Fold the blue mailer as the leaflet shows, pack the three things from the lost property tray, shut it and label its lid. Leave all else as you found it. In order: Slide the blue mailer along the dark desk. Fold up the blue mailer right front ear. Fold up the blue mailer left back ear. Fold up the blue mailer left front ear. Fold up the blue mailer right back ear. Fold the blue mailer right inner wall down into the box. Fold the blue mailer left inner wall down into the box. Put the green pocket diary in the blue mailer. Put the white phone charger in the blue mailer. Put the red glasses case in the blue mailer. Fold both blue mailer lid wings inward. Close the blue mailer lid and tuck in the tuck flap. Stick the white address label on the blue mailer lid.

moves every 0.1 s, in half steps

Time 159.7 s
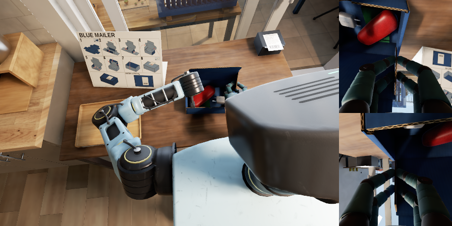C566 R553677353510537592401496512000t518493631i519507631m481508631r481494631e618660275 L502668353499584555400504492000t518508631i519494630m481493631r481507630e432635300

R508524483528484492500 L494524474529514507500
R510522484525482491500 L491522475527516508500
R509520488523482491500 L492520480522516509500
R506512491 L495512487515512506500
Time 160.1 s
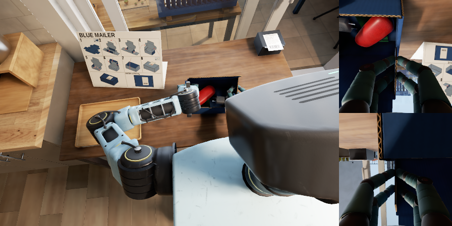C566 R555680351502523597400500502000t518493631i519507631m481508631r481494631e624658271 L501672349500574567400499501000t518508631i519494631m481493631r481507630e427636294

L498506491
R501502496502498499500
hold
hold
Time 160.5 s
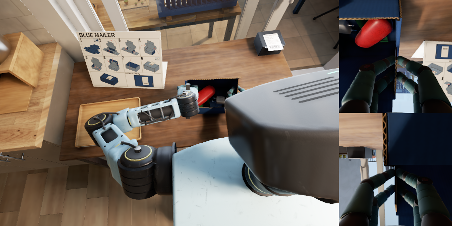C566 R555681351500521598400501500000t518493631i519507631m481508631r481494631e626657271 L500672349501573568400499503000t518508631i519494631m481493631r481507630e426636293

hold
hold
hold
L502500499
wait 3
Lt500494498i500507497m500508497r500493497
Lt500501500i500499500m500499500r500499500
Lt500502500i500498500m500498500r500502500
Lt500504500i500496500m500496500r500504500
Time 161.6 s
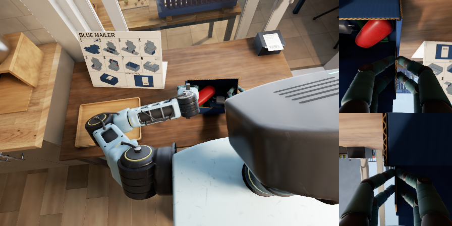C566 R555681351500521598400501500000t518493631i519507631m481508631r481494631e626657271 L501672349501573568400499503002t518510631i519492631m481492631r481509631e426636293

Lt500510500i500489500m500488500r500510500
Lt500522499i500478500m500478499r500524499
Lr500519499
Lt500511500i500486500m500487500r500513500
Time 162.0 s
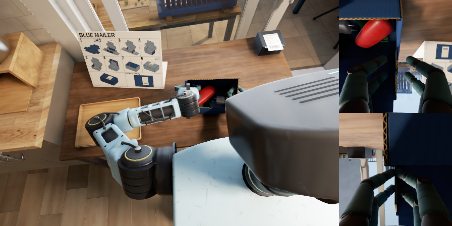C566 R555681351500521598400501500000t518493631i519507631m481508631r481494631e626657271 L501672349501573568400499503040t518530631i519474631m481473631r481528631e426636293

Lr500504500
Lm500498500
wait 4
L500490490
Rt500509496m500484492 L500472473
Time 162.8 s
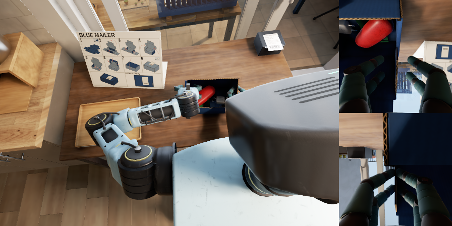C566 R555681351500521598400501500000t518493631i519507631m481508631r481494631e626657271 L501672349501573568400499503044t518530631i519470631m481470631r481530631e426636293

L478460472495510505500
L441458488489530514500
L417462514480550522500
L412462533473566527500
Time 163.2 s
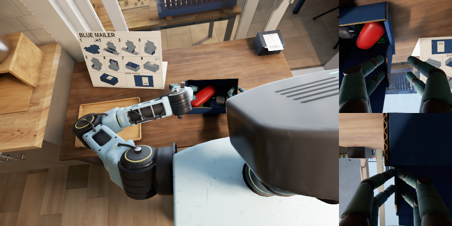C566 R555681351500521598400501500000t518493631i519507631m481508631r481494631e626657271 L493666346506577563402493517044t518530631i519470631m481470631r481530631e417628289

R499500498 L428458545470574530500
R500502498502502500500 L446454555468576530500
R502502499504500501500 L472450557468578530500
R502504499504500501500 L494446552468580530500
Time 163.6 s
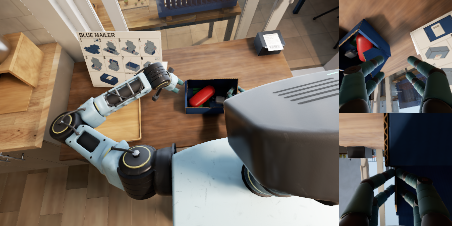C566 R555681350501520598400501500000t518493631i519507631m481508631r481494631e625657271 L483659355514589543421484559044t518530631i519470631m481469631r481530631e412617288

R503504497504500499500 L517438541468584532500
R501504496504500499500 L536430531468586534500
R500504498504500501500 L552432524468582534500
L563444519473572529500e597464596
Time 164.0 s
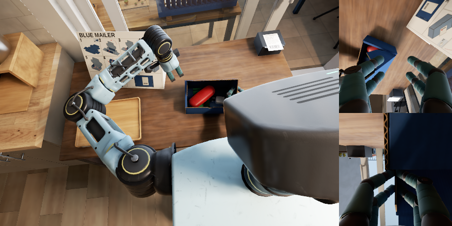C566 R555681350501518598400501500000t518493631i519507631m481508631r481494631e625657271 L487649361512598518462488592044t518530631i519470631m481469631r481530631e423613303

L581462513478558524500e598466582
L606480502484542517500
L633492492489530512500
R502500499 L660496484492522508500
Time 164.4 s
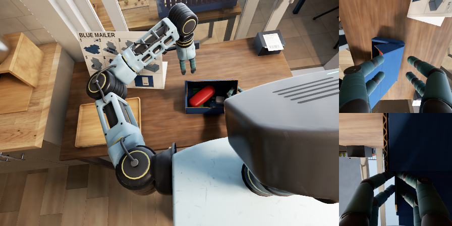C566 R555681350500518598400501500000t518493631i519507631m481508631r481494631e625658270 L503644362504600504491497600044t518530631i519470631m481469631r481530631e441608317

L665498479494518507500
L655498477497514505500
L620500481499510504500
L569500485
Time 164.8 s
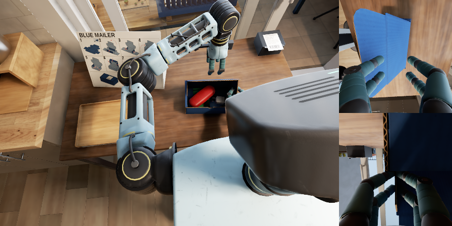C566 R555681350500518598400501500000t518493631i519507631m481508631r481494631e625658270 L529644359499600500501500600044t518530631i519470631m481469631r481530631e464606323

hold
hold
hold
L500500500500500500500
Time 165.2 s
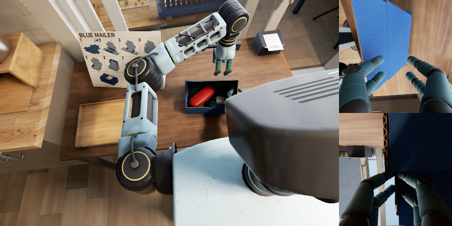C566 R555681350500518598400501500000t518493631i519507631m481508631r481494631e625658270 L533644358500600500501500600044t518530631i519470631m481469631r481530631e467606324

hold
L498502491e496490501
L495510476500502500500e482486500
L492518465e472494498
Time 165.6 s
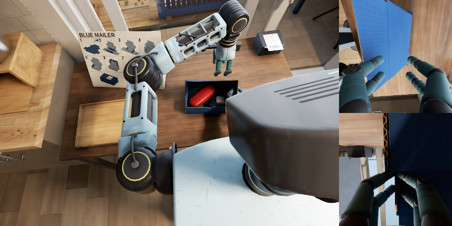C566 R555681350500518598400501500000t518493631i519507631m481508631r481494631e625658270 L533644357499600500502500600044t518530631i519470631m481469631r481530631e466605324

L493522459e474506496
L495524462e480510497
L496526462
L497528467500500500500
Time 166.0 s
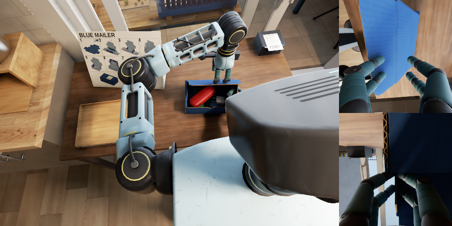C566 R555682350500518598400501500000t518493631i519507631m481508631r481494631e625658270 L532648351499600500502500600043t518530631i519472631m481472631r481530631e462606323

L497530470504500499500
Rr500515493 L498534475510502500500i500497501m500497501
L497536479515500499500i500496501m500496501
L498536483518500500500i500495501m500495501
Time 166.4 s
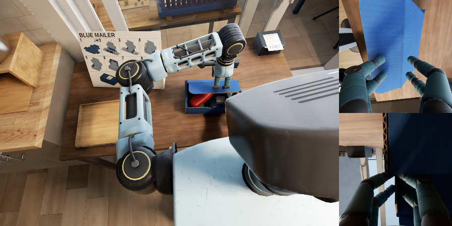C566 R555682350500518598400501500000t518493631i519507631m481508631r481494631e625658270 L532653347500600505502495600042t518530631i519473631m481473630r481530631e459608323

L499536487520500501500
L498534491520502501500i500495501m500494501
L499532494523502499500i500495501
L499528498523500499500i500495501m500494502
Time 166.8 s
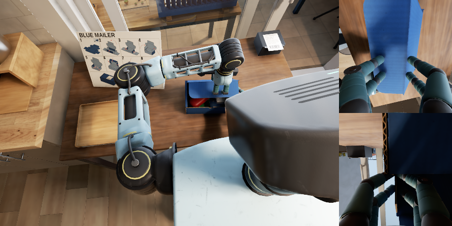C566 R555682350500517598400501500000t518493631i519507631m481508631r481494631e625658270 L532659346500599516503484599044t518530631i519470631m481471631r481530631e457610322

L500524500523500499500
L500520500518500500500m500497501
Lt501499500i500501500
Li500502499m500501500
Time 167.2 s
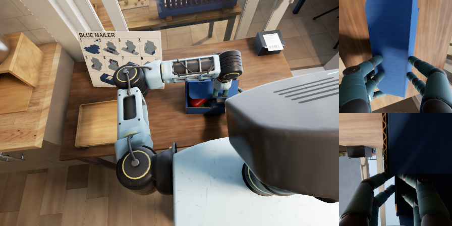C566 R555682350500517598400501500000t519493631i519507631m481508631r481494631e625658270 L532661346500596527503473596048t518531631i519467632m481468632r481532631e456611322

L498506500t500495499i500508498m500507498r500493499
Lt500491498i500512497m500513497r500487498
Lt500490498i500513497m500515497r500485497
Li500509499m500512498
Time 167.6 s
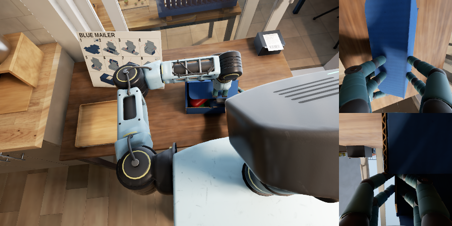C566 R555682350500517598400501500000t519493631i519507631m481508631r481494631e625658270 L532661346500596528503472596036t519528630i519476629m481475630r481529630e456611322

Lt500495499i500502500m500505499r500491498
Li500499501m500502500r500493499
Rt500506498i500490496m500489495r500510496 Lt500498500i500497501m500498501r500495500
Rt500501499i500498499m500497499r500502499 L499502496498500500500t500499500i500495501m500497501r500497500
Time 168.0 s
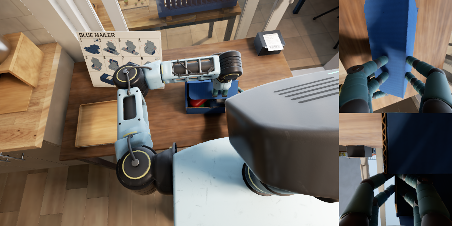C566 R555682350500517599400501500000t519493631i519507631m481508631r481494631e625658270 L532661346500596528503472596032t519527630i519478629m481477630r481527630e456611322

Rt500498500i500502500m500502500r500498500 L499500496496500499500t500500501i500494501m500496501r500498500
Rt500496500i500503500m500503500r500496500 L499498496494500501500m500495501r500499500
Rt500493500i500506500m500506500r500492500 L499496498494500501500t500501500i500496501m500495501
Rt500488500i500513500m500513500r500487500 Lt500498500i500500501m500499501
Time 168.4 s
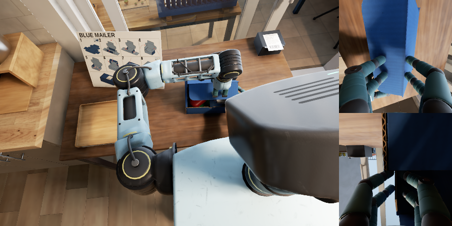C566 R555681350500517598400501500006t519489631i519511631m481511631r481490631e625658270 L532661346500597525503475597038t519527631i519473630m481475630r481527630e456611322

R496500489i500510500m500510500r500489500 Lt500502500i500498501m500496501r500502501
R492496463t500494500 Lt500503501i500497501m500494501r500503501
R489492442500502500500m500502500 Lt500503500i500496500
R493492451 Lm500495500
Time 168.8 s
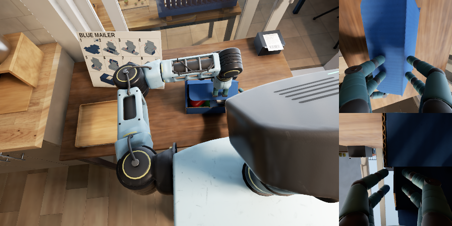C566 R554681346501518598400501500025t519479631i519520631m481521631r481480631e625658268 L532661346500597524503476597042t519529631i519472631m481471631r481529631e456611322

Lm500499500r500501500
R498498491 Li500497501
hold
hold
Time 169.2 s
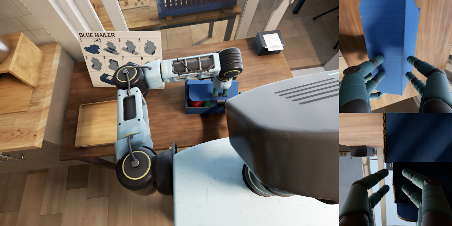C566 R554680342501518598400501501025t519479631i519521631m481521631r481479631e625659267 L532661346500597524503476597044t519530631i519469631m481469631r481530631e456611322

L499500498
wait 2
Li500499500
hold
Li500500499
R501498496
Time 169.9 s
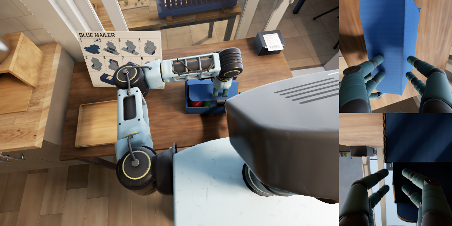C566 R554680342501518598400501501025t519479631i519521631m481521631r481479631e625659267 L532661346500597524503476597045t519530631i519469631m481469631r481530631e456611322

R501494480 L500500500
R507490461 L500500502i500501500
R549488464499498498500 Lm500501500
R598486486495496495500
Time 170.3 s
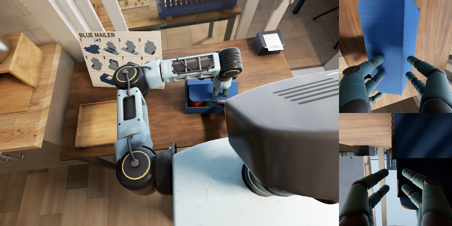C566 R558679337501518598400501500025t519479631i519521631m481521631r481479631e628657264 L532661346501597524503476597044t519530631i519470631m481469631r481530631e456611322

R609488536488490489500 L500502500
R587488584481484485500 Lm500502500
R560490623470476479500e556418558 L500504498502500499500
R541490641461468473500e539422573 L499506498504500499500i500500501m500502500
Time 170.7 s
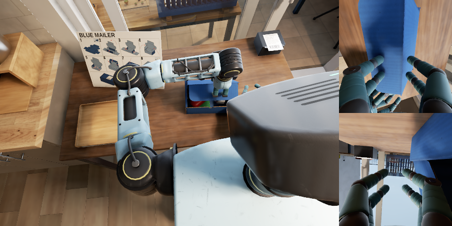C566 R573678352493531595401510489025t519479631i519521631m481521631r481479631e643643268 L532661346501597524503476597044t519530631i519470631m481469631r481530631e456611322

R524488637454462469500e524428582 L499508496508500500500
R505488627448458465500 L498508491510500500500m500502500
R483490615443452462500 L498510489511500498500m500501500
R462492610437448461500 L498510491511500498500m500499500
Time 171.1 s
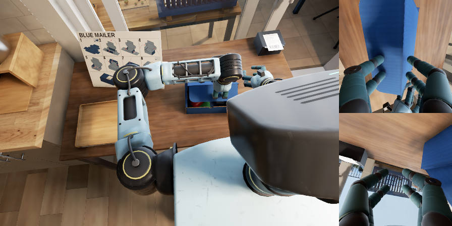C566 R574678374482561577411523461025t519479631i519521631m481521631r481479631e644632283 L532662345501596529503471596044t519530631i519470631m481471631r481530631e456612321

R439494595437448461500 L498510491511500498500m500499500
R416496577439450463500 L497508493509500498500
R386510558443450464500 L499506494506500499500
R361526542447454465500 L499504496
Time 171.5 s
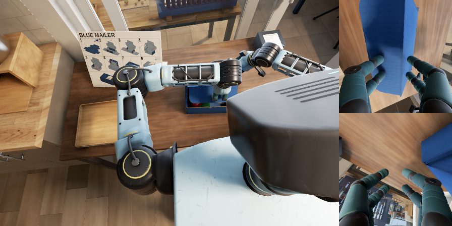C566 R559680387480587545432521430025t519479631i519521631m481521631r481479631e629627306 L532663344501594534502466594044t519530631i519470631m481470631r481530631e455612321

R352542525454460469500
R364550512463470475500
R395544494477480484500
R429536479
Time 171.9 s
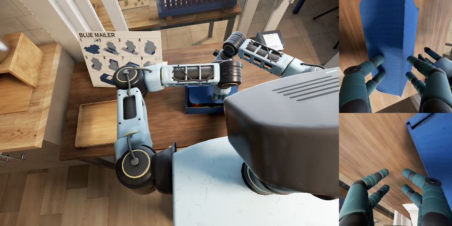C566 R538688389486596523448513415025t519479631i519521631m481521631r481479631e599626320 L532663344501594534502466594044t519530631i519470631m481470631r481530631e455612321

R457528472
R472522469
R483514477
Li500500499
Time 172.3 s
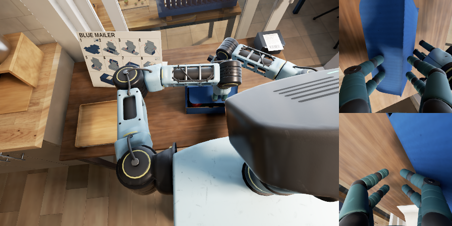C566 R533691385487597523449513415020t519479631i519515630m481521631r481479631e595628320 L532663344501594534502466594044t519530631i519470631m481470631r481530631e455612321

Ri500505501
Ri500507502
Ri500509502 Li500501500
Ri500510502
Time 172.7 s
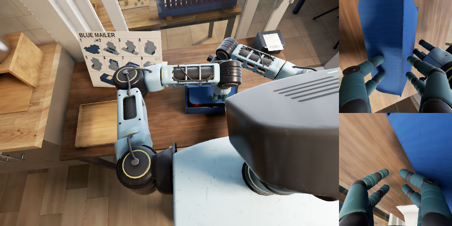C566 R533691385487597522449512415019t519479631i519515630m481521631r481479631e595628320 L532663344501594534503466594044t519530631i519469631m481470631r481530631e455612321

Ri500511502 L500502500502500499500
Ri500512502 L500508500506500499500
Ri500513502 L500514500513498499500m500501500
Ri500513503 L500520500516498500500
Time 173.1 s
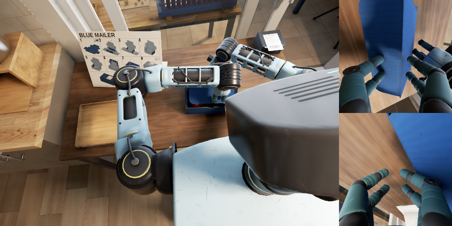C566 R533691385487597522449512415021t519479631i519516630m481521631r481479631e595628320 L532665344501593537502463593044t519530631i519469631m481469631r481530631e455613321

Ri500514503 L500524500518498500500
Ri500514503 L500526498521500499500
Ri500515502 L501526496525500500500i500502501
Ri500515502 L499526494527500498500
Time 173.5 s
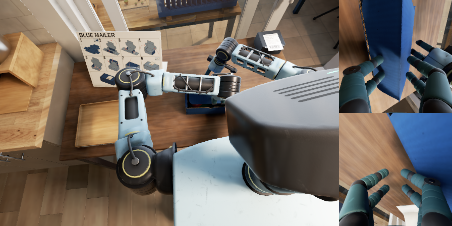C566 R533691385487597522449512415022t519479631i519518631m481521631r481479631e595628320 L532669344501588548502452588044t519530631i519470631m481470631r481530631e455614321

Ri500515502 L500526492527500498500m500501500
Ri500515502 L500526490527500498500m500501500
Ri500515502 L499526487527500500500
Ri500515502 L499526485527500500500
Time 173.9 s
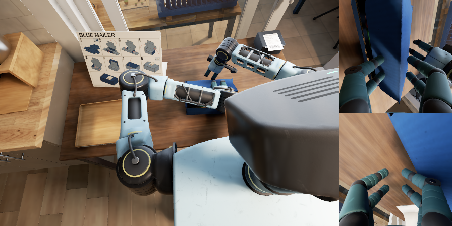C566 R533691385487597522449512415024t519479631i519519631m481521631r481479631e595628320 L532672343501579561502439579043t519530631i519471631m481470631r481530631e457617321

Ri500516502 L499528485525500500500
L499526485521500499500
L499526487519500498500i500499500
L498524489515500499500
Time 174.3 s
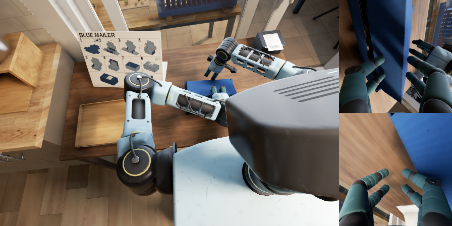C566 R533691385487597522449512415025t519479631i519521631m481521631r481479631e595628320 L532676341501571570501430571042t519530631i519471631m481471631r481530631e459620320

Ri500515502 L500522492515500499500
L500520492513500499500i500498500
L500520492513500499500m500499500
Ri500513502 L497518493510500500500
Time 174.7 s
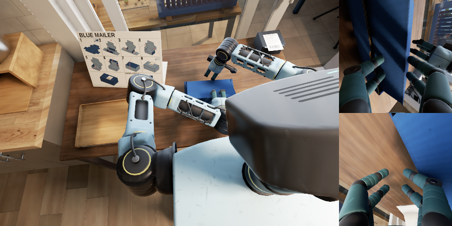C566 R533691385487597522449512415027t519479631i519522631m481521631r481479631e595628320 L532680340501566575501425566043t519530631i519470631m481470631r481530631e461622320

L497514495508500500500
Ri500512502 L499508498i500499501
Ri500511502 Li500499501
hold
R499506494i500510501
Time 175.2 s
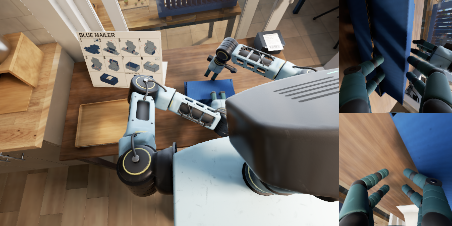C566 R533691385487597522449512415027t519479631i519523632m481521631r481479631e595628320 L532681339501565576501424565044t519530631i519470631m481470631r481530631e462623320

Ri500509501
L498502500500500500500
Ri500509501 L497504497490500500500
L493506494479500501500
Ri500509501 L491510494467500501500m500500501
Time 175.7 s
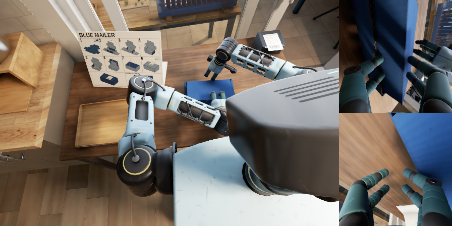C566 R533691385487597522449512415027t519479631i519522631m481521631r481479631e595628320 L532682338501570572501428570045t519530631i519469632m481470631r481531631e461623320

Ri500508501 L489512493463500502500
L492514492459500501500
Ri500507501 L494516488459500501500i500501500m500500499r500498500
Ri500506501 L498516489459500499500i500501499m500500499
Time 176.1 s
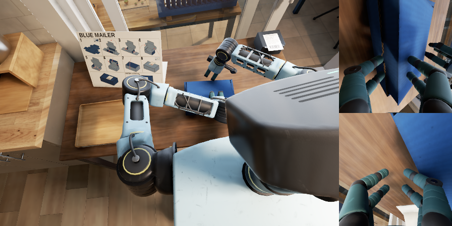C566 R533691385487597522449512415028t519479631i519523631m481521631r481479631e595628320 L531684337501585553502447585045t519531631i519469632m481470631r481531631e457622319

L498516489461500499500
Ri500505501 L500516492465500500500r500497499
Ri500504501 L499516494467500501500
L499516494473500500500t500499500
